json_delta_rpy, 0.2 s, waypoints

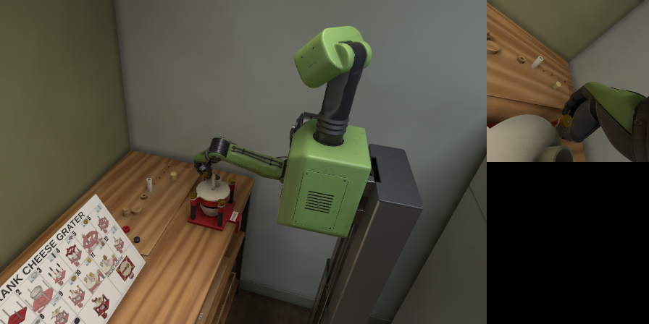R 450 -406 1000, -11 -23 -97, 83 -55 3, 25, tips 14 27 125, 24 65 125, 7 68 125, -10 40 66. Base. Camera 125 710 1849, 13 -82 -56, -97 -21 9

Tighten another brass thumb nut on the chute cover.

{"arm": {"position": {"x": -0.5, "y": -1.9, "z": -1.2}, "rotation": {"roll": 1.2, "pitch": -1.0, "yaw": -3.0}, "grip": 0.09, "thumb": {"thumb_x": 1.0, "thumb_y": 1.0, "thumb_z": 0.0}, "index": {"index_x": 0.0, "index_y": -5.0, "index_z": 0.0}, "middle": {"middle_x": -0.1, "middle_y": -0.6, "middle_z": -0.7}, "ring": {"ring_x": 0.0, "ring_y": 0.2, "ring_z": 0.1}}}
